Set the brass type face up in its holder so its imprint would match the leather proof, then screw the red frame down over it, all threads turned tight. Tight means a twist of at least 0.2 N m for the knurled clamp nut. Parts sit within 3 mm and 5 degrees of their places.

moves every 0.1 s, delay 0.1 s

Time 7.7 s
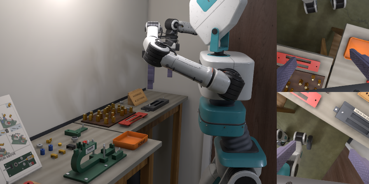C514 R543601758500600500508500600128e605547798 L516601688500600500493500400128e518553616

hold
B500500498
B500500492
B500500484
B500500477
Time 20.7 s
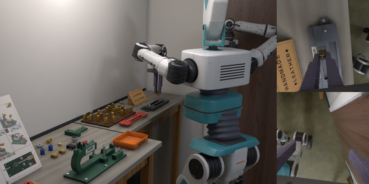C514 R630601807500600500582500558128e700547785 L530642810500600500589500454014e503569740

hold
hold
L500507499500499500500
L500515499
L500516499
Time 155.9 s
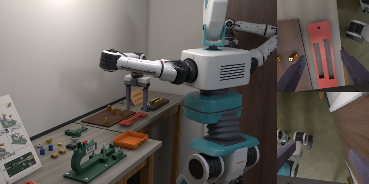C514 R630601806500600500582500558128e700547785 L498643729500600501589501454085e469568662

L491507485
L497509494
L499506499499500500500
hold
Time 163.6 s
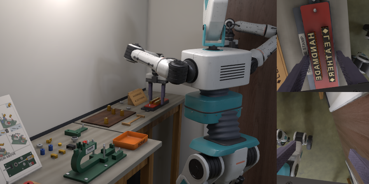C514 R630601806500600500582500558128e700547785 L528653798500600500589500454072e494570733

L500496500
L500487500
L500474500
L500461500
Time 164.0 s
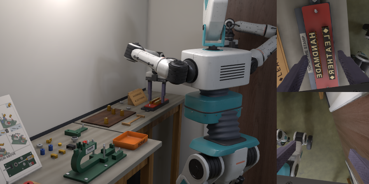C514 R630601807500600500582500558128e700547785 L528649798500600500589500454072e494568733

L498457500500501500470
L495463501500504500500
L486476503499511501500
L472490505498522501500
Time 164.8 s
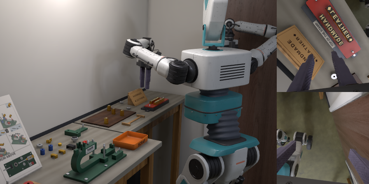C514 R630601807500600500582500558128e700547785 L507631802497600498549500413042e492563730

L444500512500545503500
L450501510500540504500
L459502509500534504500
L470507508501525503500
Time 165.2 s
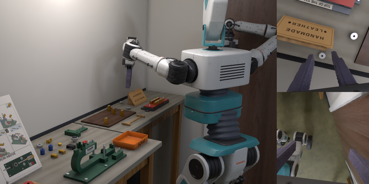C514 R630601807500600500582500558128e700547785 L483631806493600501487500401042e492567730

L481515505501516501500
L491525502500507501500
L498532501
L501533501
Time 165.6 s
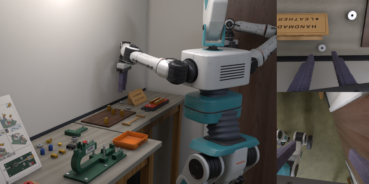C514 R630601807500600500582500558128e700547785 L476640808492600503467500406042e492572732

L500530500
L500522500
L500513500
hold
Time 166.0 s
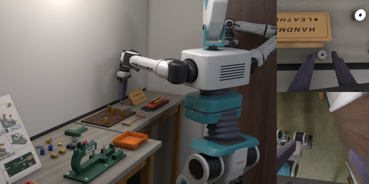C514 R630601807500600500582500558128e700547785 L476651808491600503467500406042e491578732

L500501500
hold
hold
L500505501500501500494
L500510501
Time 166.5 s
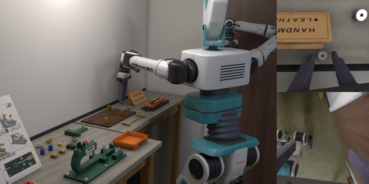C514 R630601807500600500582500558128e700547785 L476652808491600503467500406042e491579732

L500512501
L500510500
L500506500
L500503500500500500464
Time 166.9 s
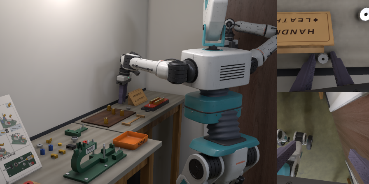C514 R630601807500600500582500558128e700547785 L476657808491600503466500406036e492581732

hold
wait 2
L500500500
L500494500
L500484500e500488499
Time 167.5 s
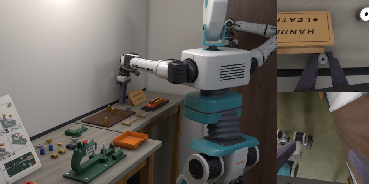C514 R630601807500600500582500558128e700547785 L476657808491600503466500406025e492581732

L500469500
L500457500
L500455500
L502459500
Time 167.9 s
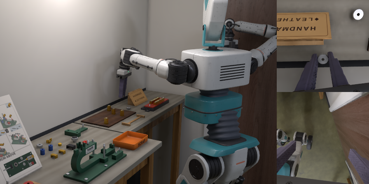C514 R630601807500600500582500558128e700547785 L476645808491600503466500406025e492574732

L511471502
L522484505
L537494508
L549498509
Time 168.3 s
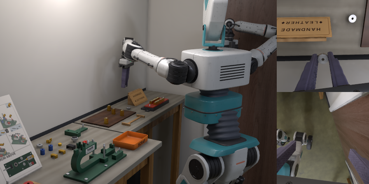C514 R630601806500600500582500558128e700547785 L479632809492600503466500406025e494568733

L555500511
L556500511
L557500511
L557500511
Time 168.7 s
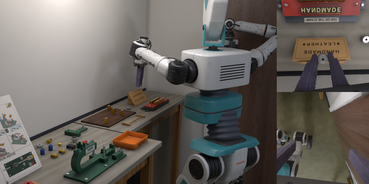C514 R630601807500600500582500558128e700547785 L501631814491600503466499406025e501566738

L556500511
L553500511
L546501510
L536504507
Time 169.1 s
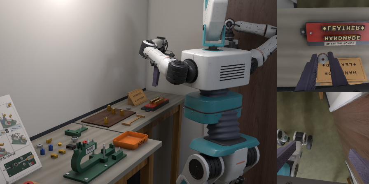C514 R630601807500600500582500558128e700547785 L529631819491600502466499406025e514566745

L522514504501500499500
L510523502
L503528501
L500528501
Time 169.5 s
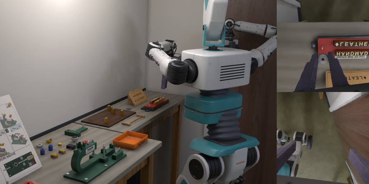C514 R630601807500600500582500558128e700547785 L540637821492600503467500406025e521569748

L499522500
L499514500
L500507500
hold
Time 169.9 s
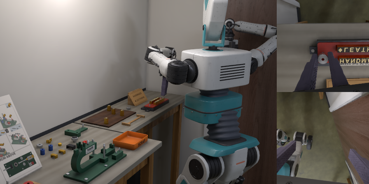C514 R630601807500600500582500558128e700547785 L540646821492600503467500406025e520574749

hold
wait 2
L500500499
L500503499
L500506500
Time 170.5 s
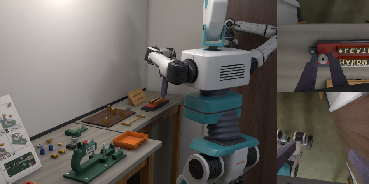C514 R630601807500600500582500558128e700547785 L540647821492600503466500406025e520575749

L500507500
L500507500
hold
hold
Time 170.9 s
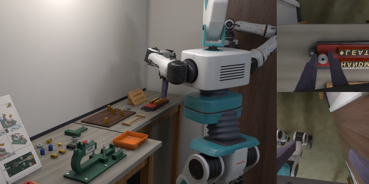C514 R630601807500600500582500558128e700547785 L540650821492600503466500406025e520576749

L500501500500499500510
L500501500500499500508
hold
hold
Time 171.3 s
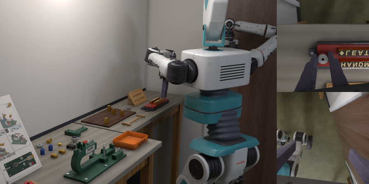C514 R630601807500600500582500558128e700547785 L540650821492600503467500406028e520576749

L500500500
L500493500
L499485499500499500509
L495483493499495500500
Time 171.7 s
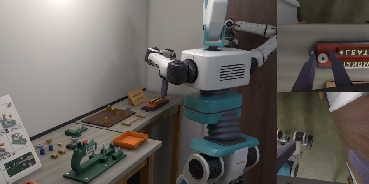C514 R630601807500600500582500558128e700547785 L540648821492600503467500405033e520576749

L490486485499488500500
L483492474500477499500e468485484
L476498463500467498500e458484477
L470500455500461498500e453489471
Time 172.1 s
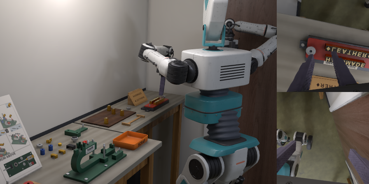C514 R630601807500600500582500558128e700547785 L535643812492600501494500400042e512570745

L467500452500457498500e452491464
L464500452500453498500e456491460
L461500456500451498500e461492458
L457501466501450498500e468495461
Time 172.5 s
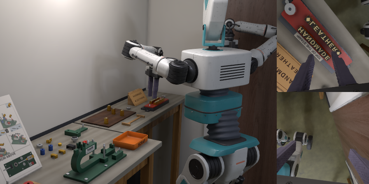C514 R630601807500600500582500558128e700547785 L522643794495600498550501413042e491565729

L453500477501450498500e475497465
L453501483501452498500
L456500487501456499500
L463501489501463500500
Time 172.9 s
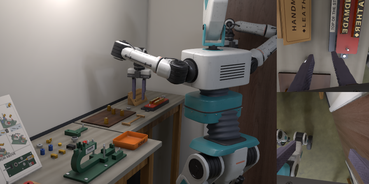C514 R630601807500600500582500558128e700547785 L499644781500600499598500480042e479564712

L472503492501472501500
L482512495500483501500
L491521497500491500500
L497520499
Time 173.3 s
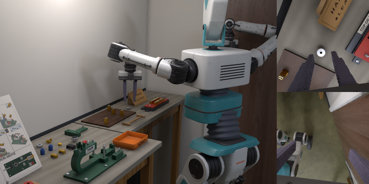C514 R630601807500600500582500558128e700547785 L488647778500600500599500517042e475565706

L500514500
L500507500
L500502500
hold
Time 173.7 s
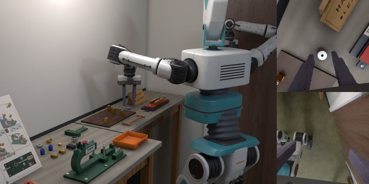C514 R630601807500600500582500558128e700547785 L488652778500600500598500519042e474568706

hold
L499505501500500500494
L498510502
L499512501
L500510501500500501500
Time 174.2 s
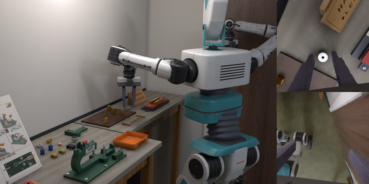C514 R630601807500600500582500558128e700547785 L488655778500600500598500518042e475569706

L500506501
L500503500500500500464
hold
hold
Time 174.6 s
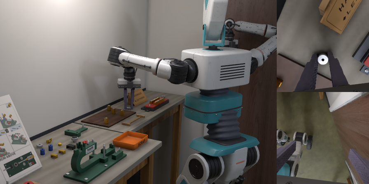C514 R630601807500600500582500558128e700547785 L488658779500600500598500518024e475571707

hold
L500499500
L500493500
L500484500e501490498
L500473500e502485498
L501467500500498500500e502484496
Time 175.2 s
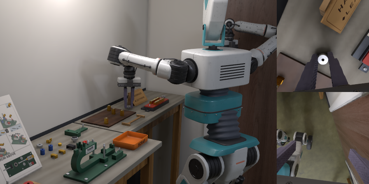C514 R630601807500600500582500558128e700547785 L488654779500600500598500518024e475569707

L506473500500490500500
L512484500500480500500
L519493500500467500500
L525498499499456500500
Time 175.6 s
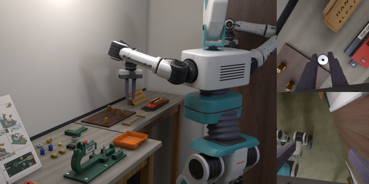C514 R630601807500600500582500558128e700547785 L490643779500600500594500534024e476563706

L528500499500451499500
L529500499500449500500e508487508
L529500499500449500500e510486510
L529500500500449500500e510487510
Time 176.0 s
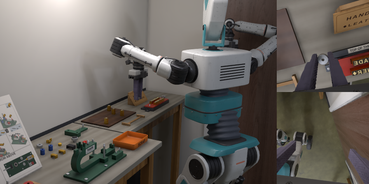C514 R630601807500600500582500558128e700547785 L500643778500600500556500583024e479558709

L527501499500451499500e510489509
L524501499500456499500
L519504499500466500500
L513506500500477500500
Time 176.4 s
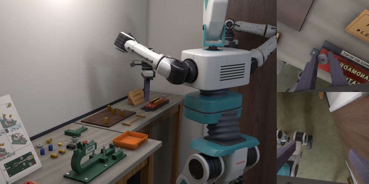C514 R630601807500600500582500558128e700547785 L514643778500600500477500597024e483553713

L507510500500488499500
L502511499500496499500
L500507500500499500500
hold
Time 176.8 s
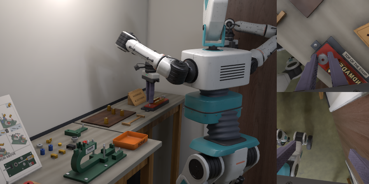C514 R630601807500600500582500558128e700547785 L518647778501600500456500590024e485553715

hold
hold
L499501499
L499503499
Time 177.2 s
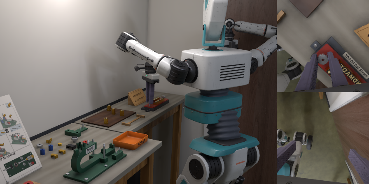C514 R630601807500600500582500558128e700547785 L518647778500600500455500590024e485554716

L500505499
L500506500
L500507500
L500507500
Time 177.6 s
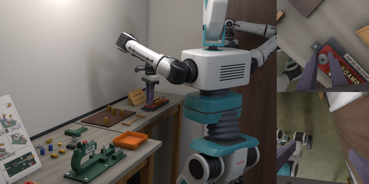C514 R630601807500600500582500558128e700547785 L518650778500600500456500590024e484554716

hold
L500504500
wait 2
L500504500500524500500
L500504500500549500500
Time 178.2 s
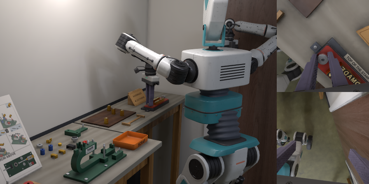C514 R630601806500600500582500558128e700547785 L518650777500600500456500590024e484555716

L500504500500557500500
L500504499500558500500e496508499
L500504499500559500500e497507500
L501504499500558500500
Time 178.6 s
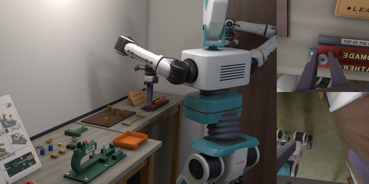C514 R630601807500600500582500558128e700547785 L518650778500600500534500594024e483559716

L500504499500558500500
L500504498499558500500
L500504498499558500500
L500504498499558500500e498507500
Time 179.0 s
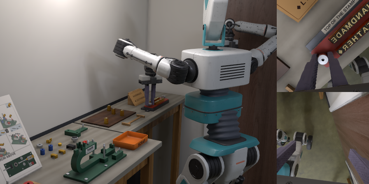C514 R630601807500600500582500558128e700547785 L518650778500600501590500544024e481562716

L500504498499559500500e498505499
L499504498499559500500
L499504498499558500500
L499504498499558500500
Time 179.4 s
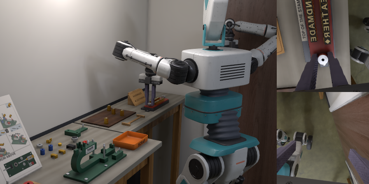C514 R630601807500600500582500558128e700547785 L518650778500600501585500448024e480565715

L498504498500558501500
L498504498500558501500e499504500
L498504499499558501500e500503501
L498504499499558501500e499505500
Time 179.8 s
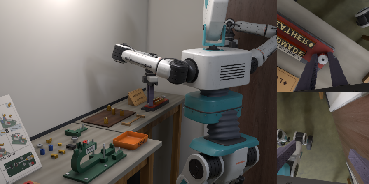C514 R630601807500600500582500558128e700547785 L518650778500600501525501403024e479568715

L498504499499558500500e499506500
L498504499499558500500e499506500
L498504500500558501500e499506500
L498504500500558501500e499505500
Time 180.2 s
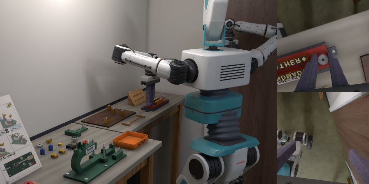C514 R630601806500600500582500558128e700547785 L518651777501600500432500427024e479569715

L498504500500558500500e499505500
L498504500500554500510
L499504500500534501508
hold
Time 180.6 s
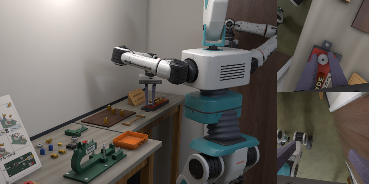C514 R630601806500600500582500558128e700547785 L518651777500600500400500503024e478571714

L499504500500502500500
hold
hold
L500499500500496500500
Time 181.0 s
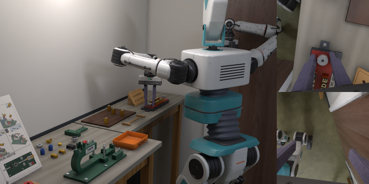C514 R630601807500600500582500558128e700547785 L518652777500600500401500514032e478572714

L500500501500476500500
L500500501500454500500
L500500500500444500500e501494500
L500500500500443500500
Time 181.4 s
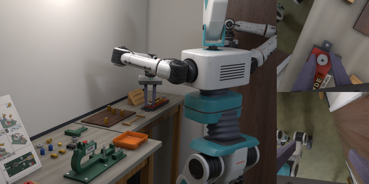C514 R630601807500600500582500558128e700547785 L518652777500600500401500488032e478572715

L501499500500443500500
L500500500500442500500
L500500500500442500500e501494500
L500500500500443500500
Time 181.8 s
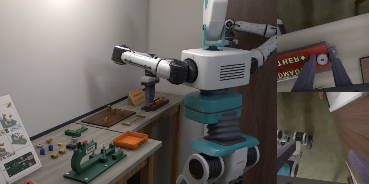C514 R630601807500600500582500558128e700547785 L518652777500600500456500410032e479570715

L500500500500443500500
L500500500500442500500
L500499500500442500500e501493499
L500500500500443500500
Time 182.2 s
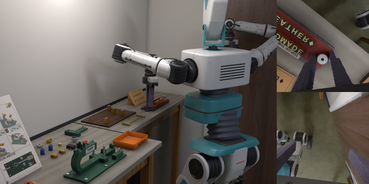C514 R630601807500600500582500558128e700547785 L518652777500600500542500409032e479568715

L500500500501443500500
L500500500501442500500e501493499
L500500499500442500500
L500500500500443500500
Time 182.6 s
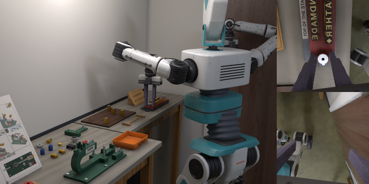C514 R630601807500600500582500558128e700547785 L518651777500600500593500464032e480565715

L500500501500443500500e503492501
L500500500500443500500
L500500500500442500500
L500500500500442500500
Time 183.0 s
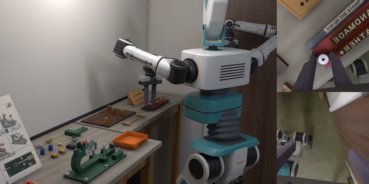C514 R630601807500600500582500558128e700547785 L518651777500600500587500550032e481561716

L500500500500443500500e504491501
L500500499500443500500
L500499500500443500500
L501500500500447500468
